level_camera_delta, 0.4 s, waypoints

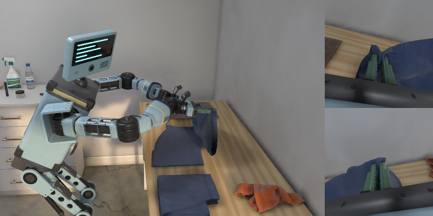R 249 658 1553, 98 17 8, 9 -2 -100, 7. L 211 774 1898, 93 36 10, 11 -1 -99, 10. Base. Camera 1772, 1 38 92, 100 -1 0

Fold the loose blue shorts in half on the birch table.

R500500500500500500498 L500500500500500500496 B500500500
